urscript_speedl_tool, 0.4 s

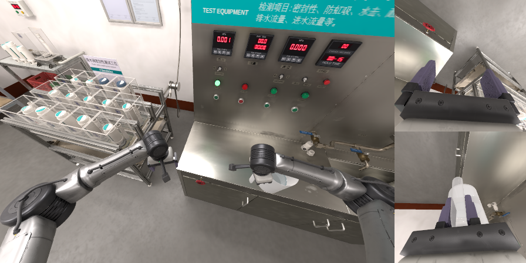R 259 549 197, 29 96 2, -5 0 100, 22. L -148 564 255, 0 100 0, -98 0 -19, 94. Base. Head -11 52. Camera 1635, 0 78 62, 100 0 0

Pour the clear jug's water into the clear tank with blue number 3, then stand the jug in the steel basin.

speedl(in_tool([0.000, 0.000, 0.000, 0.00, 0.00, 0.00]), a=5) # right
rq_move(255) # right
speedl(in_tool([0.000, 0.000, 0.000, 0.00, 0.00, 0.00]), a=5) # left
rq_move(0) # left
set_base([0.128, 0.269, 0.000])
set_head([0.00, 0.00])
